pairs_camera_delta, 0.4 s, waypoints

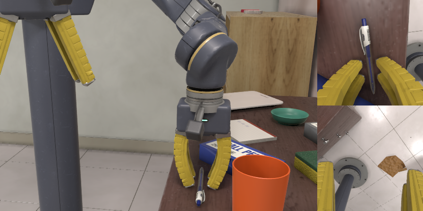R -172 -23 517, 0 96 28, -82 15 -55, 110. L 79 140 677, 0 96 28, -99 -5 15, 22. Camera 327, 0 -96 -28

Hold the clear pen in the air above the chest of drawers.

R: position x=+0 y=+0 z=+0 | L: position x=+0 y=+6 z=+2 grip=-22
